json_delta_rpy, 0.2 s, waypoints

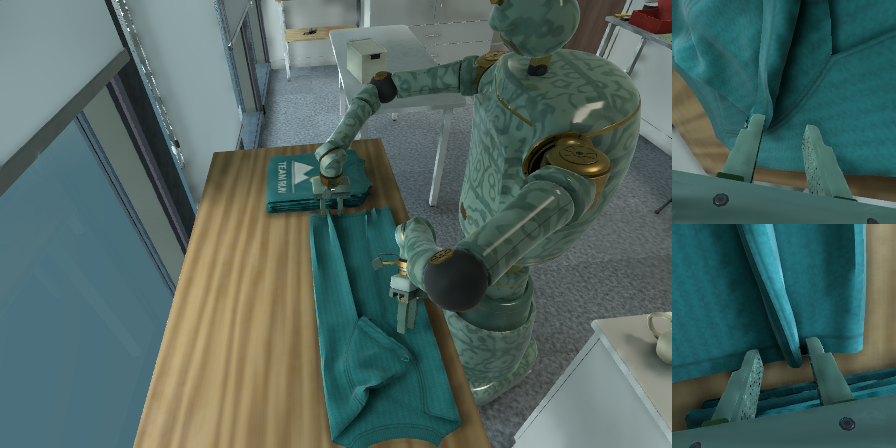R 529 -109 828, 4 2 -100, 99 14 5, 40. L 339 318 849, 10 59 -80, -57 -62 -53, 34. Base. Camera 456 806 1617, 5 -74 -68, -100 -3 -4

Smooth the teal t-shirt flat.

{"right": {"position": {"x": -9.7, "y": -1.3, "z": -2.5}, "rotation": {"roll": -0.4, "pitch": 2.7, "yaw": 0.0}}, "left": {"position": {"x": -1.1, "y": 2.1, "z": 8.1}, "rotation": {"roll": -4.7, "pitch": 0.3, "yaw": 2.5}, "grip": 0.34}, "base": {"forward": 0.1, "left": 0.0, "turn_left": 0.0}}
